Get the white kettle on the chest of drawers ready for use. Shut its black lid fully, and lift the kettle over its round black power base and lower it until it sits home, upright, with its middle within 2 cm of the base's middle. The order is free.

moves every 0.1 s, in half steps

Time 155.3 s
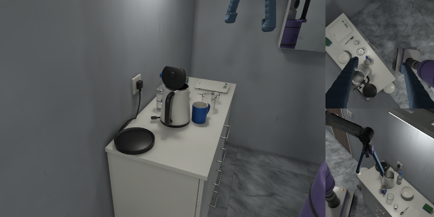C529 R588541493500600500541500409190e606421387

R500498500500500500478
R489502499500496500500
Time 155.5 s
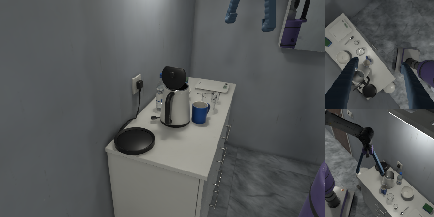C529 R588541494500600501541500409179e606421387

R474512497500492500460
R450524495500486500477
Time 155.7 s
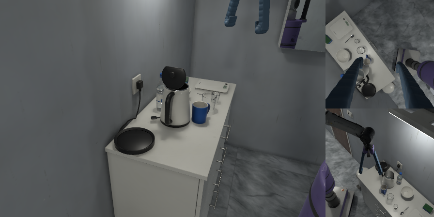C529 R584543493501600501545500411145e605421388

R427536491500480500474
R415544489500476500500
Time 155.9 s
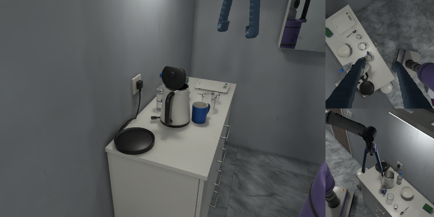C529 R576548492501600500552500415123e602422388

R409548490499474502471
R407548489501476503500
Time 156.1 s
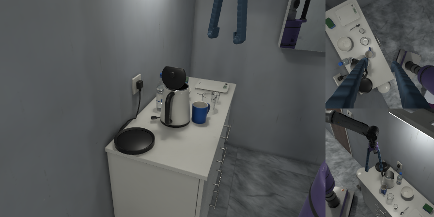C529 R565553491502600500560499420100e597423390

R407548489501476503471
R407546489501476503500
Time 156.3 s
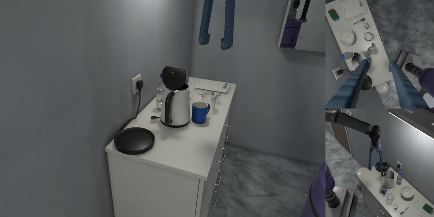C529 R555559490502600500568499426078e592425392

R406548491500476504471
R407548489500474504500
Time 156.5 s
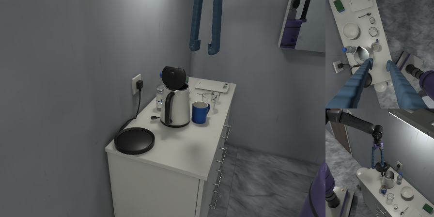C529 R545564489502600500574499433055e587427394

R409546490500476504500
R407548489500476504500
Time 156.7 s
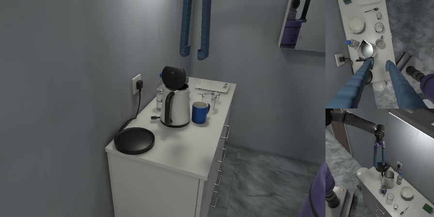C529 R534570488502600500580499440055e581430396

R408548492500476504500
R414544490501476503500
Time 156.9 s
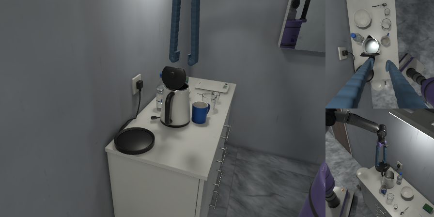C529 R524575487502600500585498448055e575433399

R420540492501476503500
R436532491500478504500
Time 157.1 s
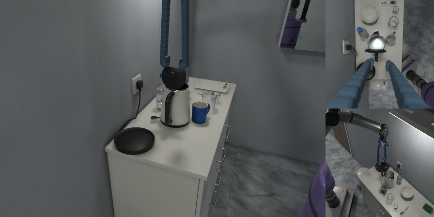C529 R515580486502600500590498456055e570437400

R456522496500484504500
R476510498500490504500
